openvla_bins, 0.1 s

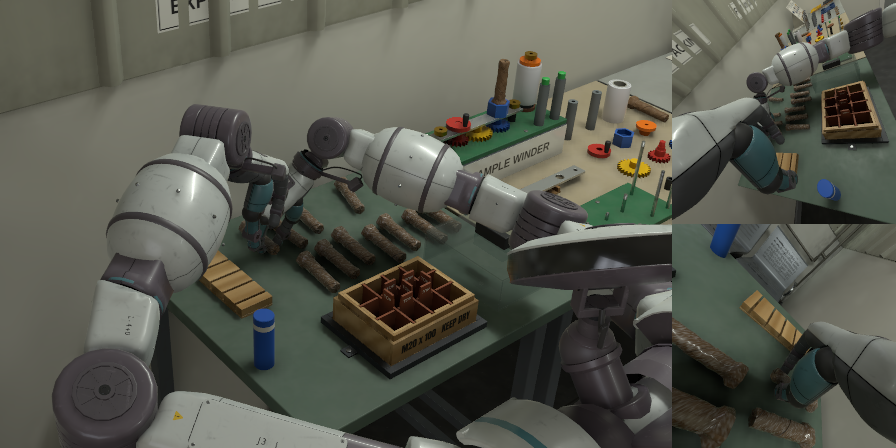R -133 37 1942, -19 71 68, -81 28 -51, 6, tips 21 39 153, 24 77 155, 9 54 81. L -116 6 1580, -4 84 55, -37 50 -79, 34, tips 21 -20 153, 21 -95 155, 9 -54 93. Base. Camera 1126, 3 -84 -55

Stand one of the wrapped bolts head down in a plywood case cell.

128 116 120 128 128 128 0 128 128 128 128 128 128 128 128 128 128 128 128 128 128 128 73 128 128 128 128 128 128 128 128 128 128 128 128
